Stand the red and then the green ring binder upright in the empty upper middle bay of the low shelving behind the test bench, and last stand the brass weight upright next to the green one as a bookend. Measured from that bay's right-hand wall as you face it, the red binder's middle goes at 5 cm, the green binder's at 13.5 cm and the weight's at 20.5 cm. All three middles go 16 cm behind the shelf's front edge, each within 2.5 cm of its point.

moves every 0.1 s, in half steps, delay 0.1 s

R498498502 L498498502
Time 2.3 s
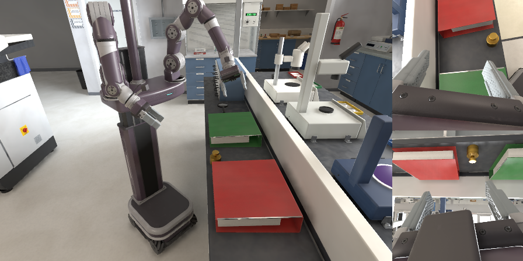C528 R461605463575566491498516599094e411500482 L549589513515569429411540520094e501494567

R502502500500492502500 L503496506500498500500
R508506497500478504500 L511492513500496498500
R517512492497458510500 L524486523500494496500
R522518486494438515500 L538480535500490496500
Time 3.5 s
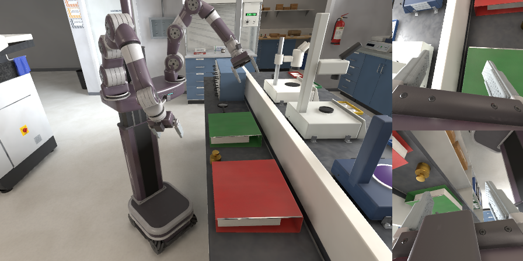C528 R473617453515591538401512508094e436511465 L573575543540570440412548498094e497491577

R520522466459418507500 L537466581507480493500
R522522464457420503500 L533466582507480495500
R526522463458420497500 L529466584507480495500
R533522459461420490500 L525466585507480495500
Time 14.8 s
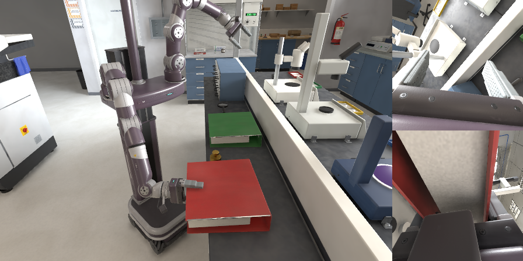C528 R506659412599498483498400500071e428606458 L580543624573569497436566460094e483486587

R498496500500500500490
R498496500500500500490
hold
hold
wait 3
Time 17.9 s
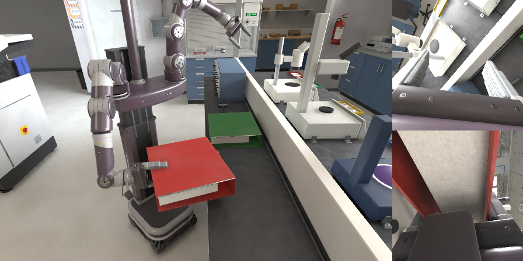C528 R466639423599499517499400500072e403579446 L580542623573569497436566460094e483485588

R407490560503470490500
R410494564505470493500
R421496561505472494500
R433496555505476494500
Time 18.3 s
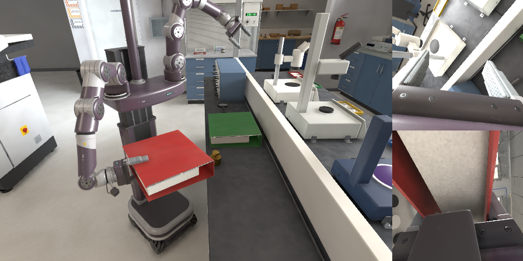C528 R446639435592500540500400500072e393580446 L580542623573569497436566460094e483485588

R451496543505482493500
R468496531505488493500
R484494518
hold
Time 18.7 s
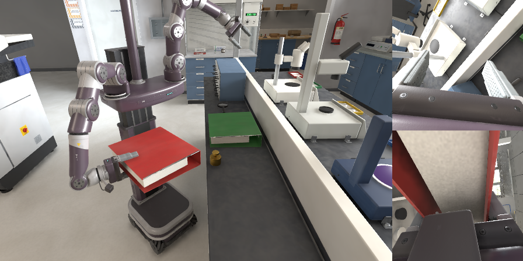C528 R436640441586501552500400501072e390581446 L580542623573569497436566460094e483485588

hold
R500492504509500491500
R500492504509500489500
hold
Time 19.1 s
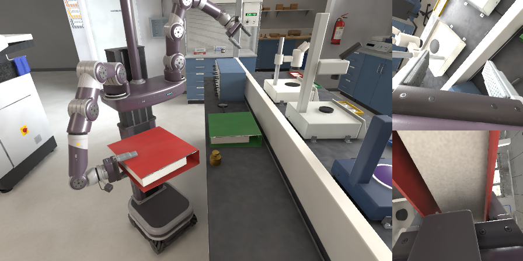C528 R436640442586499551499400499072e390582447 L580542623573569497436566460094e483485588

hold
hold
R500490504507500493500
R500492504e502504502 L500500504e500502500
R500498504e502508504 L500506504e500508500
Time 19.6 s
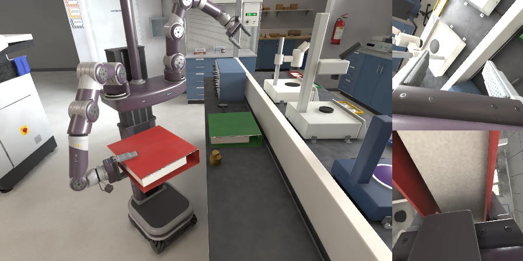C528 R436640442586498551498400498072e390582447 L580542623573569498437566460094e483485588

R500506504e502516504 L500514504e500514500
R500514504e502524504 L498520504e500522500
R500520504e502532504 L498528502e498528500
R500528502507498491500e502538504 L500534502e500532500
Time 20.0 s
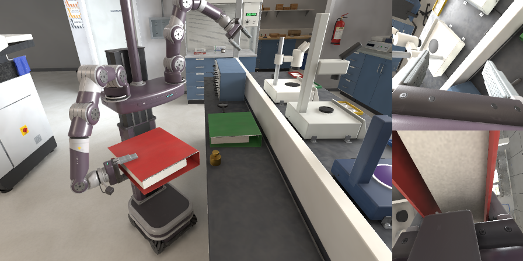C528 R436645442586498551498400498072e390587447 L580547623573569497436566460094e483489588

R500534502e502546504 L500540504e502534502
R502534504e501542506 L500540504e502534502
R502528504e501534508 L500536504e500534500
R500524502e501532506 L500534504e500534500
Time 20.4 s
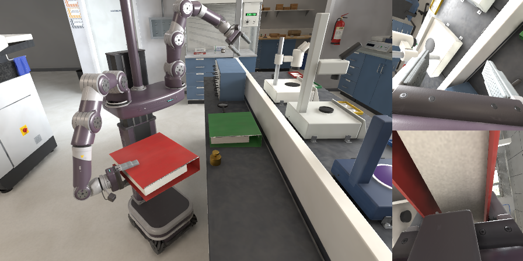C528 R436653442586497551498400498072e390596446 L580555623573569497436566460094e484497588

R498528502e501536506 L498534504e500534500
R500528504e501534506 L498532504e500534500
R500526504e501532508 L498532504e500534500
R500524502e501532506 L500532504e500534500
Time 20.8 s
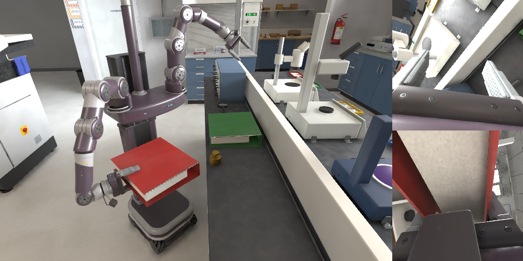C528 R436660442586497551498400498072e390603446 L580563623573569497436566460094e484504588

R500526502e501534506 L500534504e500534500
R500524504e501532506 L500532502e500534500
R500526504e501532508 L498532502e500534500
R500524502e501532506 L498532504e500534500
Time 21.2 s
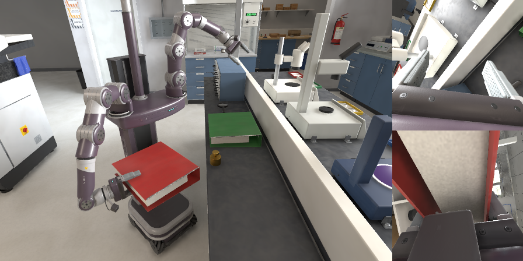C528 R436667442586497551498400498072e390610446 L580570623573569497436566460094e484511588

R500526502e501534506 L500534504e500534500
R500524502e501532506 L500532504e500534500
R500528504e501536506 L500534504e500534500
R500528504e501534506 L498534504e500534500
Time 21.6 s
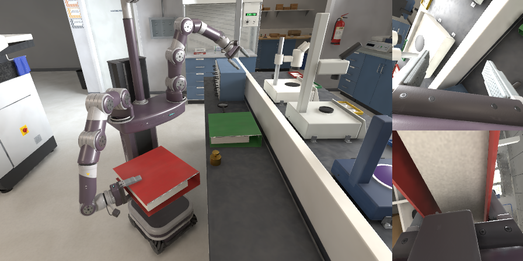C528 R436675442586497551498400498072e390617446 L580577623573569498437566460094e484518588

R500526504e501532506 L498532502e500534500
R500522502e501530506 L500530502e500534500
R500526502e501534508 L500534504e500534500
R500528502e501536508 L500536504e500534500
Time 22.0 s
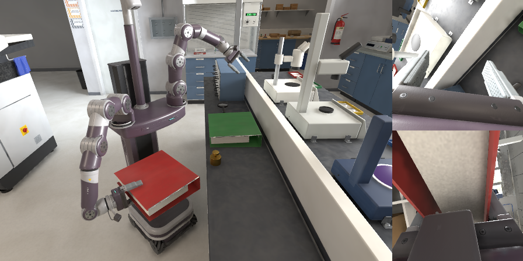C528 R436682442586497551498400498072e390625446 L580584623573569498436566460094e484526588

R500526504e501534506 L500534504e500534500
R500524502e501530506 L500532502e500534500
R500528502e501534506 L498534504e500534500
R500528502e501534506 L498534504e500534500
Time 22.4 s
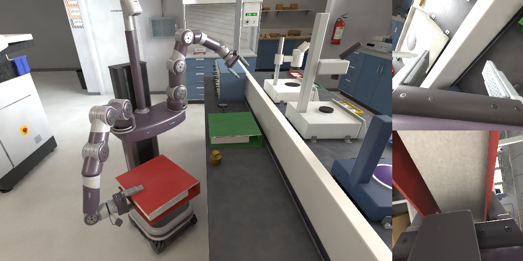C528 R436689442586497551498400498072e390632446 L580592623573569497436566460094e484533588

R500524504e501532508 L500532504e500534500
R500526502e501534508 L500534502e500534500
R500526502e501534506 L500534502e500534500
R500526504e501532506 L498532502e498534500
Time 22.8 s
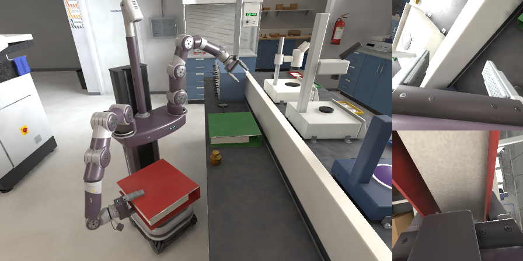C528 R436697442586497551498400498072e390639446 L580599623573569497436566460094e484540588

R500526502e501532506 L498532504e498534500
R500528502e501536506 L500534504e500534500
R500526502e501532506 L500532504e500534500
R500524502e501532508 L500532502e500534500
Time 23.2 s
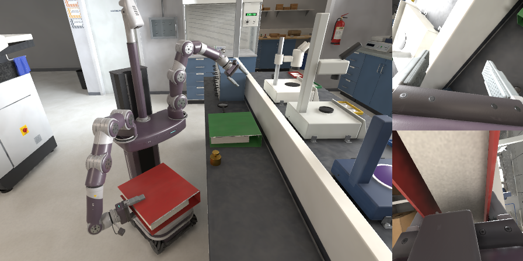C528 R436704442586497551498400498072e390647446 L580606623573569497436566460094e484547588

R500526502e501534508 L498534502e500534500
R500526504e501534506 L500534502e500534500
R500526504e501532506 L500532504e500534500
R500526502e501534506 L500534504e500534500
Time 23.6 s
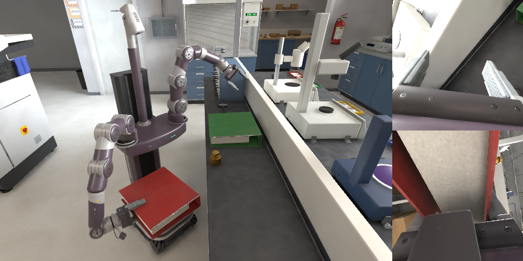C528 R436711442586497551498400498072e390654446 L580613623573569498436566460094e484555588

R500526502e501532506 L498534504e500534500
R502526502e501532506 L498532502e500534500
R500526502e501534508 L500534502e500534500
R500526502e501534508 L500534502e500534500
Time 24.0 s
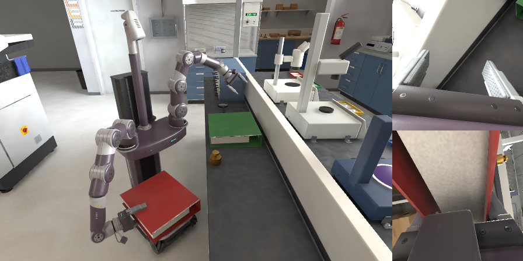C528 R436718442586497551498400498072e390661446 L580621623573569498437566460094e484562588

R500526502e501532506 L500532504e500534500
R500526502e501532506 L500532504e500534500
R500526504e501532508 L500534502e500534500
R500522504e501528506 L498530502e498532500
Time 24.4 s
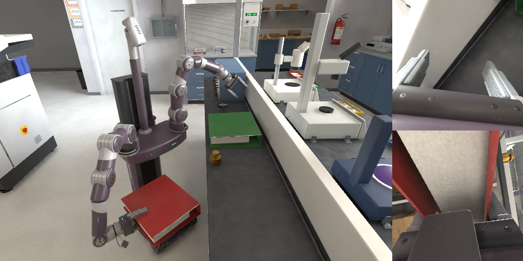C528 R436725442586497551498400498072e390668446 L580628623573569497436566460094e484569588

R500514502e501522506 L498522502e496530498
R500506502e501514506 L500514504e498524498
R500500502e501510506
Re501502506
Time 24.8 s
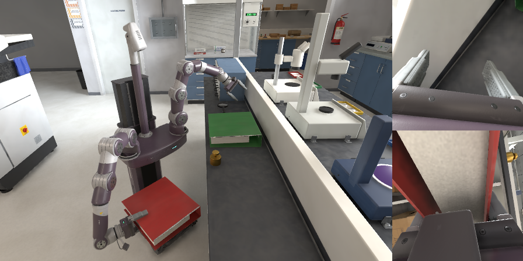C528 R436729442586497551498400498072e390671446 L580631624573569498437566460094e483574588

hold
hold
hold
R513498512505502494500
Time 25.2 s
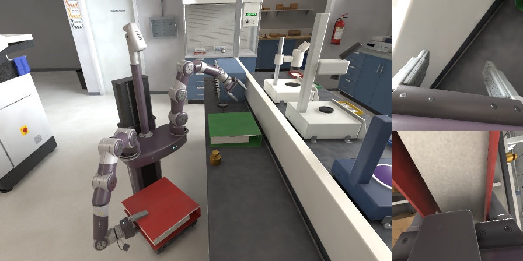C528 R436729442586497551497400498072e390672446 L580631624573569497437566460094e483574588

R530504523504500496500
R550512540504498498500e533494512 Le500502500
R566520554504496500500e547494515 Le500504500
R579524563506496501500e556498518 Le500504500
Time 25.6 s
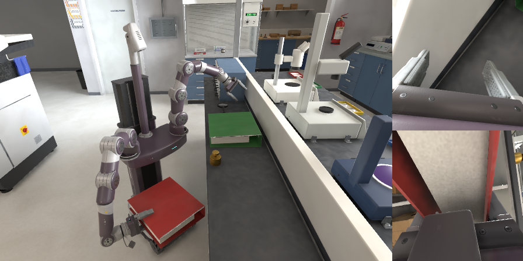C528 R446733449586501551502400500072e396670448 L580631624573569498436566460094e483574588

R587520568508494501500e564500519 Le498502500
R589514568e570496520
R591508567506494497500e574500523 L498500502e502498500
R591504565508494497500e575500527 Le498498500
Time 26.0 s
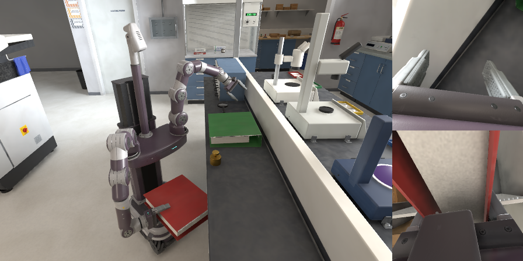C528 R465738463585506552507400500072e411669452 L580631624573569498437566460094e483574587

R591502565e577502531
R591500567509496495500e579504535 Le500500500
R589502566508494497500e580500537
R589502566e578502541
